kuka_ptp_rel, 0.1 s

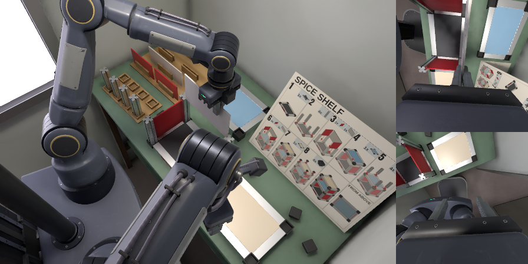R joints -64 -6 -31 103 -20 94 34, 302 -172 1146, 0 0 -100, 0 -100 0, 70. L joints -3 30 23 88 -31 76 141, 478 121 1025, 0 0 -100, 96 28 0, 3. Torso joints 496. Base. Camera 211 -342 1746, 22 49 -85, 92 -40 0

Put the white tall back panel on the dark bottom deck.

L: PTP_REL {A1 0.16, A2 0.41, A3 -0.29, A4 0.73, A5 -0.26, A6 -1.14, A7 0.18}
L: GRIP(0.3)
